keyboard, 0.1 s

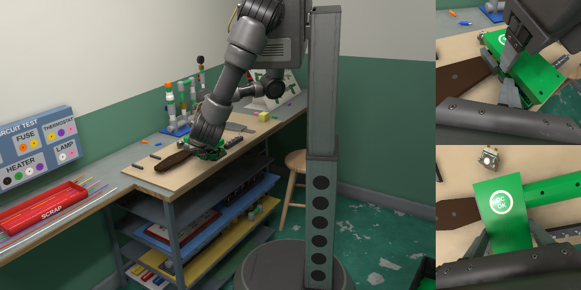R -123 714 1647, -14 98 10, 62 0 79, 79. L -134 734 1585, -9 62 78, 99 0 11, 0. Base. Camera 797, -3 41 91, 100 8 0

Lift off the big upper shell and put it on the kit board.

R> x10
